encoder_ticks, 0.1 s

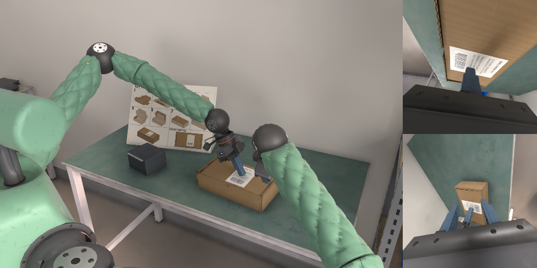R joints 86 62 -67 128 -98 76 -42, 681 -214 200, 48 33 -81, -80 -22 -56, 50. L joints 121 28 -123 110 113 -38 172, 738 -47 91, 14 -45 -88, 97 25 3, 0. Torso joints 461. Camera -15 -739 770, 57 69 -45, 76 -65 -4
3027,2757,1287,3506,930,2911,1568,50,3423,2367,654,3296,3337,1611,4005,0,461

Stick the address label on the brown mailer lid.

3026,2756,1287,3505,929,2910,1568,50,3417,2364,645,3299,3328,1622,4011,0,462
